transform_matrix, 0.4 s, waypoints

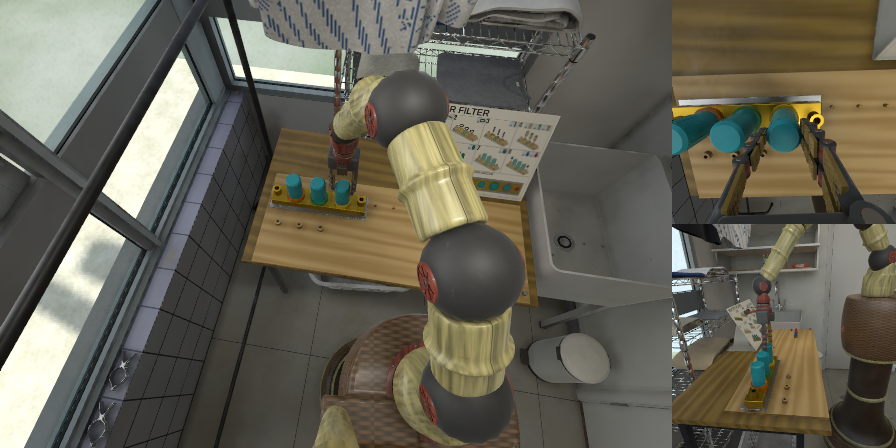R 640 202 148, 0 0 -100, -10 -100 0, 52. Base. Camera 43 199 1070, 44 2 -90, 5 -100 0
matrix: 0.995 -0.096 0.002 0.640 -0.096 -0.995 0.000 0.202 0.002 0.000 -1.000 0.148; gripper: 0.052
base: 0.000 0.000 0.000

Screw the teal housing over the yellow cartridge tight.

matrix: 0.585 -0.811 0.001 0.639 -0.811 -0.585 0.001 0.202 -0.001 -0.002 -1.000 0.148; gripper: 0.046
